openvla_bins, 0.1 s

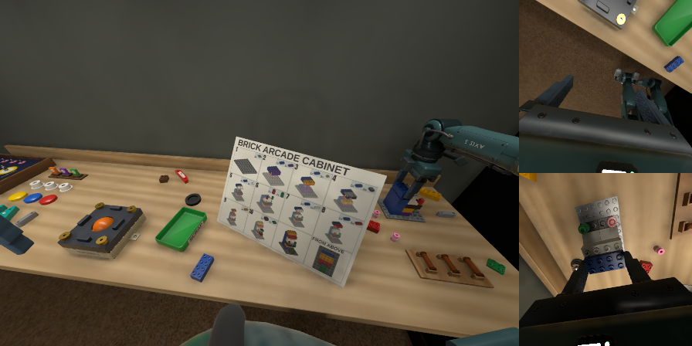R 493 52 603, 0 80 59, -14 59 -80, 62. L -435 118 270, 1 80 60, 99 -9 10, 110. Base. Camera 1357, 0 -80 -59

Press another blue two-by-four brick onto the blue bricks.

128 131 130 128 128 128 120 128 128 128 128 128 128 255 128 128 128
